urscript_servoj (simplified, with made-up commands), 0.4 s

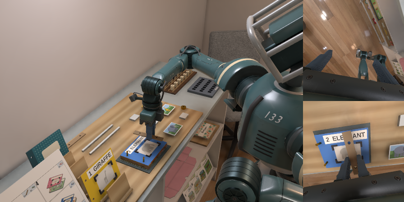R joints 60 82 -65 128 -96 89 84, 331 -333 90, 0 0 -100, -62 -78 0, 19. L joints 140 67 -123 109 -69 97 -142, 393 339 265, 0 0 -100, 0 -100 0, 110. Torso joints 355. Base. Camera 633 662 827, -25 -83 -49, -96 28 2
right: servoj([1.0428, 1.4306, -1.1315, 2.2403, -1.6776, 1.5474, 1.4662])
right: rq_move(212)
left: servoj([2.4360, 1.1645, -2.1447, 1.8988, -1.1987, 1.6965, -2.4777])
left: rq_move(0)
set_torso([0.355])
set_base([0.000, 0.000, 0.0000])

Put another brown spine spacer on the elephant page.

right: servoj([1.1673, 1.0949, -1.2062, 2.0555, -1.7266, 1.6505, 1.6822])
right: rq_move(255)
left: servoj([2.4379, 1.1637, -2.1434, 1.8978, -1.1965, 1.6989, -2.4776])
set_torso([0.354])
set_base([0.000, 0.000, -0.0001])
